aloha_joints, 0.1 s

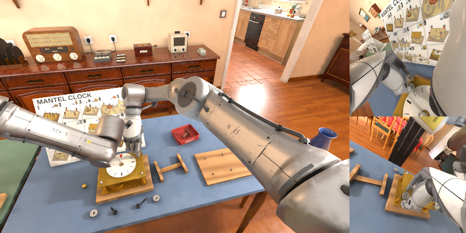R joints 90 14 -128 32 -16 95 34, 639 -17 99, -4 1 -100, -96 27 4, 20, tips 14 26 134, 16 76 135, 7 47 80, -11 44 71. L joints 99 36 -117 112 64 -80 151, 640 127 101, 2 2 -100, -66 -75 -3, 18, tips 15 -27 134, 17 -76 135, 7 -47 80, -11 -43 71. Torso joints 730. Base. Camera 141 -24 641, 76 -23 -61, -28 -96 0
[1.723, 0.631, -2.049, 1.950, 1.112, -1.389, 2.642, 0.17, 0.015, -0.027, 0.134, 0.017, -0.076, 0.135, 0.007, -0.047, 0.080, -0.011, -0.043, 0.071, 1.574, 0.243, -2.240, 0.563, -0.283, 1.656, 0.592, 0.19, 0.014, 0.026, 0.134, 0.016, 0.076, 0.135, 0.007, 0.047, 0.080, -0.011, 0.044, 0.071, 0.730, 0.000, 0.000, 0.000]

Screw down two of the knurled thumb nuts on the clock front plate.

[1.722, 0.630, -2.050, 1.950, 1.111, -1.390, 2.643, 0.19, 0.015, -0.026, 0.135, 0.017, -0.075, 0.135, 0.007, -0.047, 0.080, -0.011, -0.044, 0.071, 1.574, 0.243, -2.240, 0.562, -0.283, 1.657, 0.591, 0.17, 0.014, 0.028, 0.134, 0.016, 0.075, 0.135, 0.007, 0.046, 0.080, -0.011, 0.044, 0.070, 0.729, 0.000, 0.000, 0.000]
